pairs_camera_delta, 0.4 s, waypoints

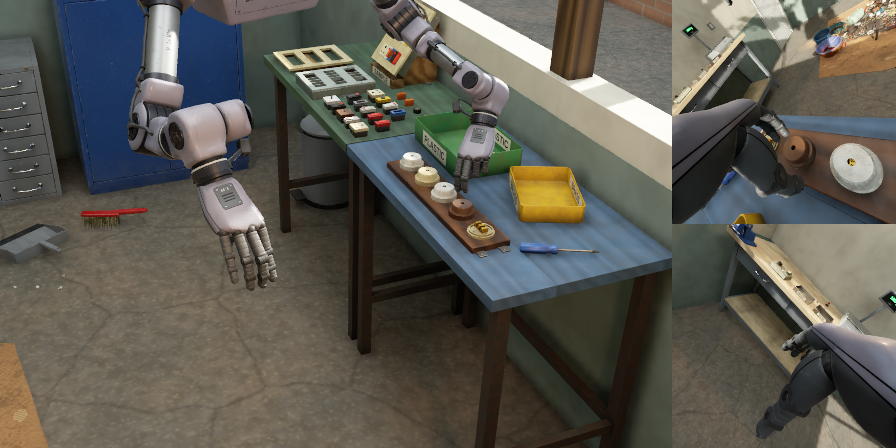R -143 59 1353, 0 86 50, 62 40 -68, 96, tips 15 -12 123, 26 105 124, 5 106 125, -16 106 122, -40 102 103. L 322 -107 2088, 1 86 51, 41 -46 78, 61, tips 15 -9 124, 24 -85 125, 5 -85 125, -11 -40 66, -27 -37 59. Base. Camera 1820, 0 -86 -50

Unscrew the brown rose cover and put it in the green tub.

R: position x=+0 y=+0 z=+0 rotation rx=+0.1 ry=+0.0 rz=-0.1 | L: position x=-9 y=+44 z=-7 rotation rx=+0.2 ry=+41.3 rz=+24.7 grip=-1 thumb thumb_x=+0 thumb_y=+0 thumb_z=+0 index index_x=+0 index_y=-1 index_z=+0 middle middle_x=+0 middle_y=-1 middle_z=+0 ring ring_x=+0 ring_y=+0 ring_z=+0 little little_x=+0 little_y=+0 little_z=+0 | base forward=+0 left=+0 turn_left=+0.0
